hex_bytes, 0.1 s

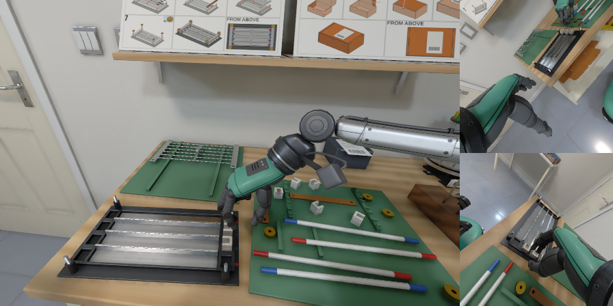R 37 306 267, -2 100 -3, -100 -2 -2, 23, tips 15 28 124, 24 66 125, 6 66 125, -10 42 58, -22 41 53. L -403 186 47, -1 100 0, -42 -1 -91, 96, tips 15 12 123, 21 -106 124, 4 -106 125, -13 -107 122, -28 -104 102. Base. Head -6 14. Camera 1197, 1 49 87, 100 -3 0

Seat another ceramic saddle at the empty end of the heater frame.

7A16FE7F38017E778BBA48008008008008008008008008008007ED8137FF80E820800800800800800800000800800800800800800800800800800800800800800800800800800800800
